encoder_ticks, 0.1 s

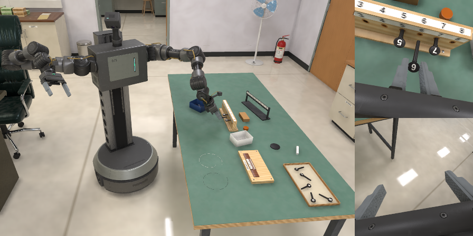R joints 63 109 -23 141 -64 7 -82, 387 -468 324, 79 11 -61, 44 -78 44, 110. L joints 103 21 -128 70 -75 -11 21, 677 398 62, 27 51 -82, 89 -46 0, 21. Torso joints 624. Base. Camera 1769 -668 981, -70 48 -53, 55 84 2
2769,3286,1783,3652,1321,2128,1118,110,3219,2292,594,2848,1193,1928,2291,21,624,0,0,2048

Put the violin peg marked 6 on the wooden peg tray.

2771,3287,1780,3652,1322,2128,1117,110,3236,2289,606,2874,1166,1933,2312,0,624,0,0,2048
